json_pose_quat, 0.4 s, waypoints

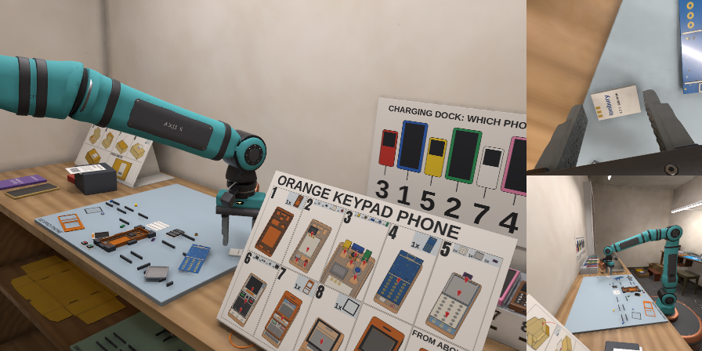R 613 -176 52, 0 0 -100, -54 84 0, 56. Base. Camera -113 -776 496, 77 57 -28, 61 -79 5
{"arm": {"position": [0.613, -0.176, 0.052], "rotation": [0.001, -0.279, 0.960, 0.001], "gripper": 0.056}, "base": [0.000, 0.000, 0.000]}

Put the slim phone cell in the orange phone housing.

{"arm": {"position": [0.612, -0.176, 0.027]}}
